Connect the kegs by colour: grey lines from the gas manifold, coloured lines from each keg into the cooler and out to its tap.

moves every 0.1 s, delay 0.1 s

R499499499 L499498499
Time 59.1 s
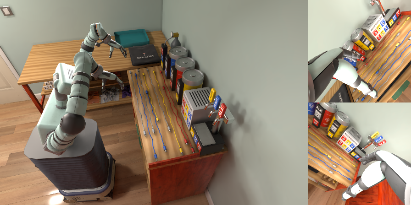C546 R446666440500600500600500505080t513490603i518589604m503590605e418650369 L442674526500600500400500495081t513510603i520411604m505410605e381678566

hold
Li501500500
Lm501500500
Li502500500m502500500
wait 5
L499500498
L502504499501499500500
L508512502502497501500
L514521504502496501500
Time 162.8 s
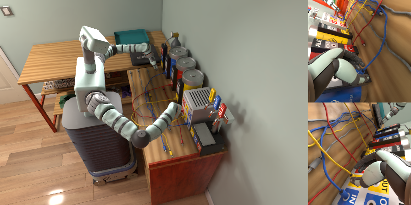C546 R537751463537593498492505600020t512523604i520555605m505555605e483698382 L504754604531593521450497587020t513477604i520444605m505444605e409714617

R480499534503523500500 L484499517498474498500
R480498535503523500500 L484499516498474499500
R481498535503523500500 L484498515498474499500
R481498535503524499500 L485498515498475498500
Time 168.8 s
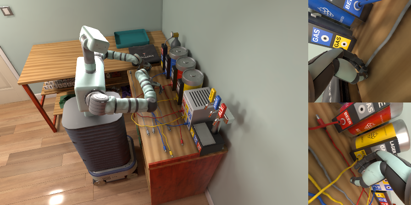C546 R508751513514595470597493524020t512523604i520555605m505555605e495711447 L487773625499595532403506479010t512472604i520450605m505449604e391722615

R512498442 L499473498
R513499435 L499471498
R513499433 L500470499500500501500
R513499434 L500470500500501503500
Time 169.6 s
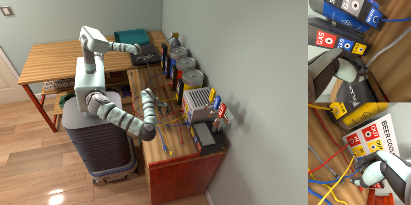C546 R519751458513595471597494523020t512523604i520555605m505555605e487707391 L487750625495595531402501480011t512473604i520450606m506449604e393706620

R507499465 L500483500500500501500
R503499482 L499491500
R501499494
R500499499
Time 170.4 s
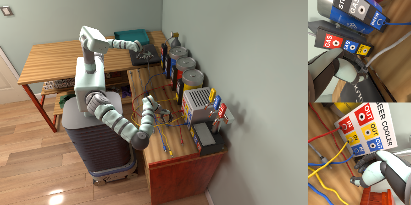C546 R521751448513595470597494523020t512523604i520555605m505555605e481704382 L487745625494595531402500480011t512473604i520450606m506449604e394703621

hold
R500499500
hold
hold
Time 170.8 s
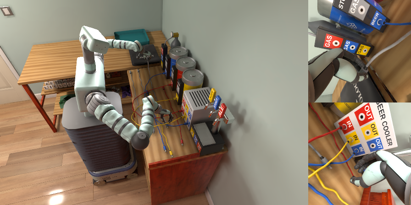C546 R521751449513595470597494523020t512523604i520555605m505555605e481704382 L487745625494595531402500480011t513473605i520450606m505450604e394703620

hold
B500503500
B500510500
B500521500
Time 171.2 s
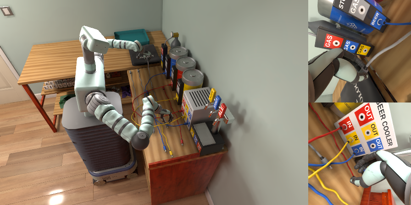C546 R521751449513595471597494523020t512523604i520555605m505555605e481704384 L487745625494595532402500480011t513473605i520450606m505450604e394703622

B500532501
B500542501
B500550501
R498498502 B500557500
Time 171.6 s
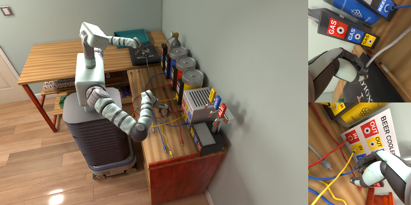C546 R517751468513595470597494523020t512523604i520555605m505555605e478704401 L483745644494595532402500480011t513473605i520450606m505450604e390703639

B500561500
B500564501
B499565501
B499564501
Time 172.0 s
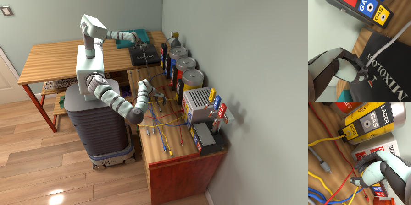C546 R511751495513595470597494523020t512523604i520555605m505555605e472704429 L477745671494595531402500480011t513473605i520450606m505450604e384703667

B500561501
B500556501
B500549501
B500541501
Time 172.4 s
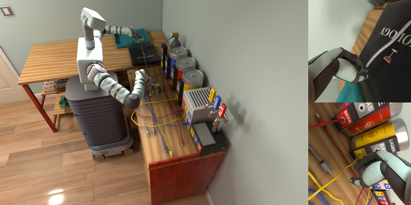C546 R506751521513594470597494523020t512523604i520555605m505555605e466704453 L471746697494595531402500480011t513473605i520450606m505450604e378703691

B500532500
B500521500
B500510500
hold
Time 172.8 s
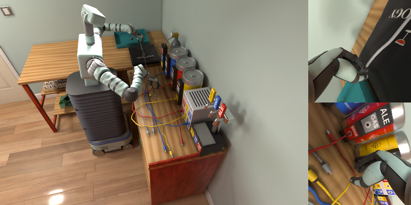C546 R504751531513594470597494523020t512523604i520555605m505555605e464704463 L468746706494595531402500480011t513473605i520450606m505450604e376703701

hold
hold
hold
hold
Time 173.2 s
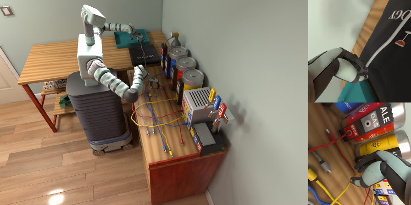C546 R504751530513595470597494523020t512523604i520555605m505555605e465704463 L469745705494595531402500480011t513473605i520450606m505450604e375703701

hold
hold
hold
hold
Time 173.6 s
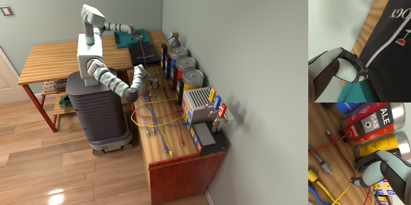C546 R504751530513595470597494523020t512523604i520555605m505555605e465704463 L469745706494595531402500480011t513473605i520450606m505450604e375703701

R501498496 L500498497
R503498493 L500498495
R503501492 L501498491
R503505492 L502498487
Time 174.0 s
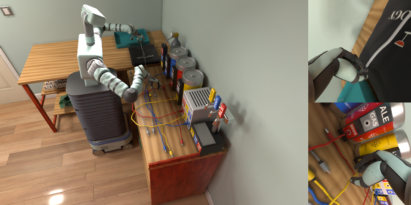C546 R505751528513595470597494523020t512523604i520555605m505555605e463703461 L469745704494595531402500480011t513473605i520450606m505450604e376703701

R502514494 L503498485
R500522498 L504498485
R499525499 L504498485
R499525499 L503499486
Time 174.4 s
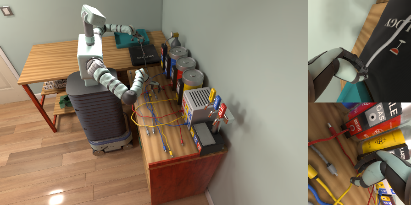C546 R506760526513595470597494523020t512523604i520555605m505555605e462708461 L471745697493595531402500480011t513473605i520450606m505450604e380705701

R499520500 L501498489
R499513500 L500498493
R499506499
hold
